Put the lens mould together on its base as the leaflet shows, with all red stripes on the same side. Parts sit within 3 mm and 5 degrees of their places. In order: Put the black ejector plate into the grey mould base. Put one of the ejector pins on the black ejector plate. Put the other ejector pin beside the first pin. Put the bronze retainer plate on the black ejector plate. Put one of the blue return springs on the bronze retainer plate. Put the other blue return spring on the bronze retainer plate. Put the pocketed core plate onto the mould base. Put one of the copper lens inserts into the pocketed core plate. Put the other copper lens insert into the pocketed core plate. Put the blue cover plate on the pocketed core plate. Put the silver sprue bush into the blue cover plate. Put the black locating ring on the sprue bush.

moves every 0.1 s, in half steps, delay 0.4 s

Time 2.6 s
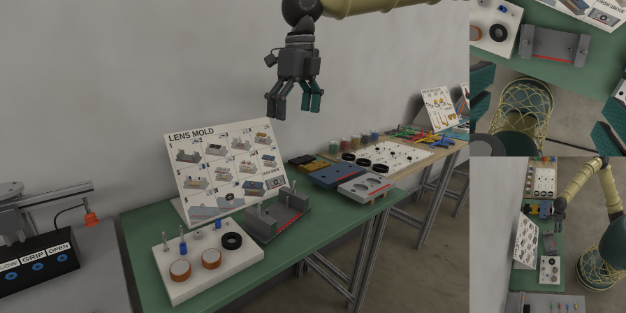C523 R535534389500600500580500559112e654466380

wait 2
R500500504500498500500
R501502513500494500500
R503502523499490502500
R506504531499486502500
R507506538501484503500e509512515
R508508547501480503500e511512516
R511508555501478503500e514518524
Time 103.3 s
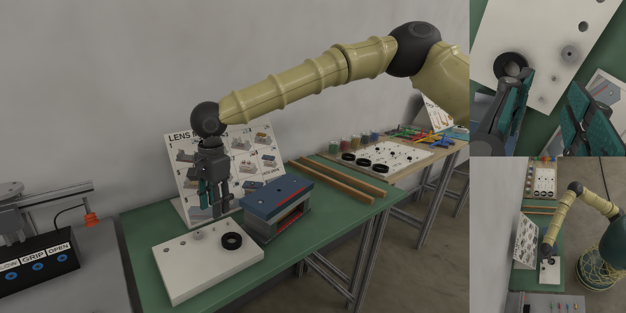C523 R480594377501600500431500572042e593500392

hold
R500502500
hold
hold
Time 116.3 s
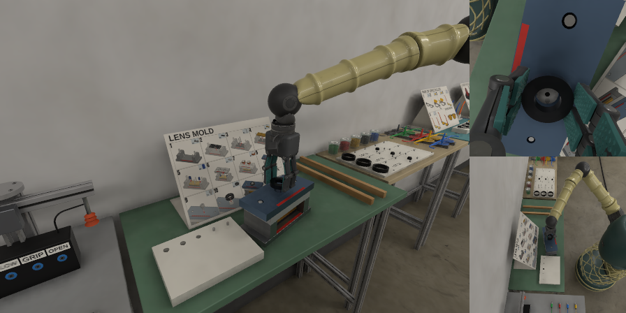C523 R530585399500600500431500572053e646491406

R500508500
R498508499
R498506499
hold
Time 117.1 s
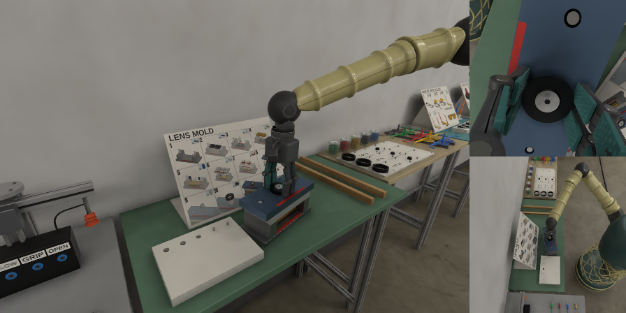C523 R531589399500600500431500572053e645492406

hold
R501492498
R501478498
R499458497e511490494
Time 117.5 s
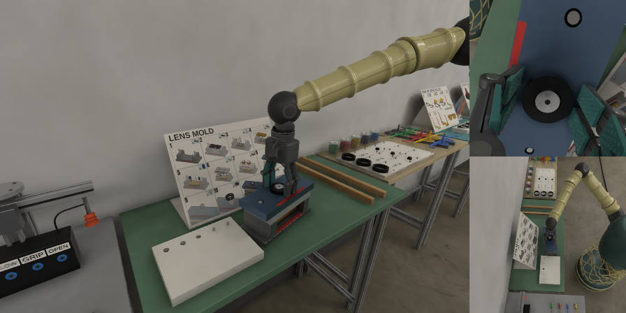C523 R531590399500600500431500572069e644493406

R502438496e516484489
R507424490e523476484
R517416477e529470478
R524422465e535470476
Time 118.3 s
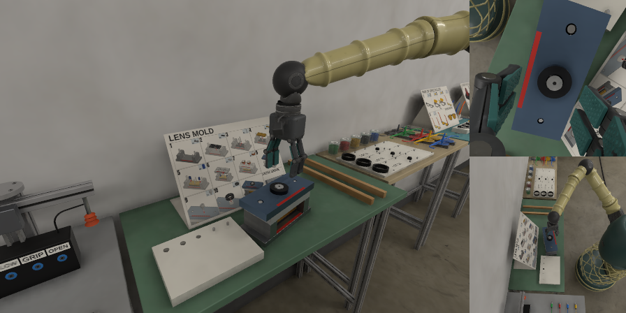C523 R534567395500600500431499572069e652485401

R513482482
R508490488
R502496495
hold
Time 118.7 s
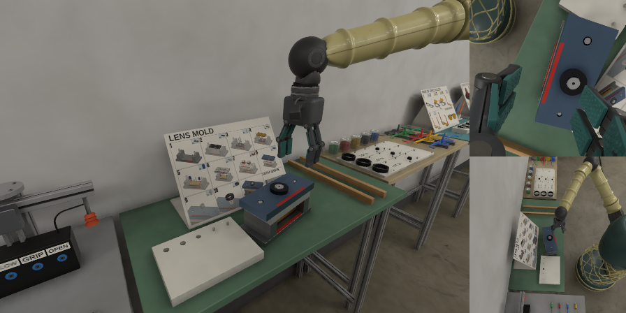C523 R540558386500600501431499572069e659480396

hold
hold
hold
hold
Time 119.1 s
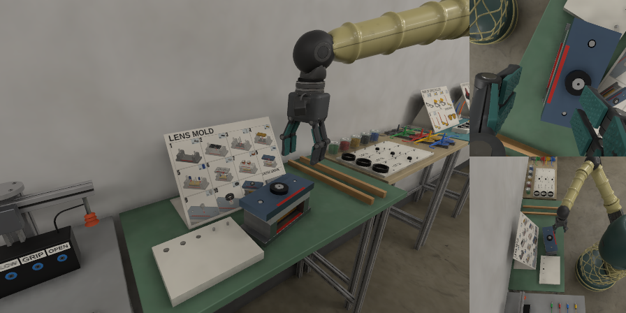C523 R541557385500600500431500572069e660480396

hold
hold
hold
hold
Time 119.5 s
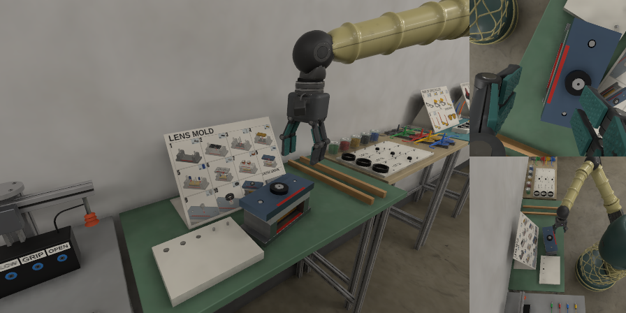C523 R541557385500600500431500572069e660480396

hold
hold
hold
hold
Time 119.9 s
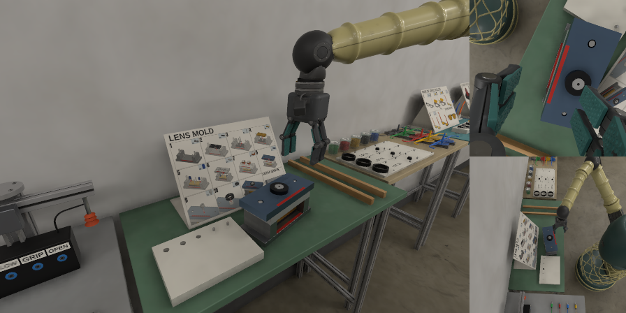C523 R541557385500600500431500572069e660480396

done
